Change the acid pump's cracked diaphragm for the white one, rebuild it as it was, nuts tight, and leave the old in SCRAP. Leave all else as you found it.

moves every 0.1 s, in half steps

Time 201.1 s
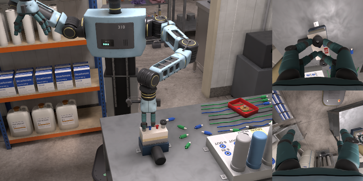C531 R385604561500600500600500497112t519434631i519566631m481566631r481434631e356586622 L509690505500600500510500599021t519519630i519482631m481494627r481506627e555632567

L499496492500568500500t500497499i500506498m500502499r500498499
L500498496500540500500t500501500i500499500m500499500r500501500
L500498500t500503500i500497500m500497500r500503500
Lt500505500i500495500m500495500r500505500
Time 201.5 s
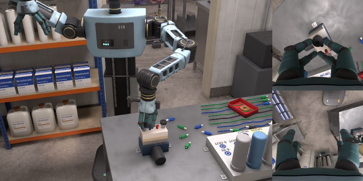C531 R385604561500600500600500497112t519434631i519566631m481566631r481434631e355586622 L509690504500600500534500594026t519521631i519479631m481492627r481508627e554632567

Lt500506500i500494500m500488502r500513502
Lt500504500m500486503r500514503
Lt500501500i500498500m500488503r500512503
Lm500492502r500508502
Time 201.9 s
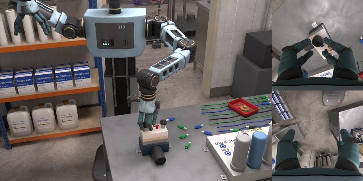C531 R385604561500600500600500497112t519434631i519566631m481566631r481434631e356586622 L509690504500600500534500594035t519526631i519474631m481479630r481521630e554632567

hold
Lm500497501
hold
L502500502r500501501
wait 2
L503500510498452500500
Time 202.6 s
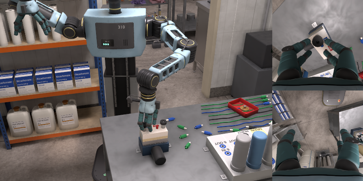C531 R385604561500600500600500497112t519434631i519566631m481566631r481434631e356586622 L509690504500600500534500594035t519525631i519474631m481475631r481525631e554632567

L503498518498402500500
L502498524500366500500
L498498526500354502500
L492500526500352502500
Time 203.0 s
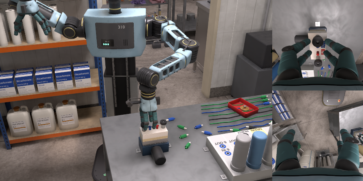C531 R385604561500600500600500497112t519434631i519566631m481566631r481434631e356586622 L509690507500600500469500595035t519525631i519474631m481475631r481525631e556633568

L488500523500350500500
L485500519500350500500
L481498515500350500500
L479498509500352500500
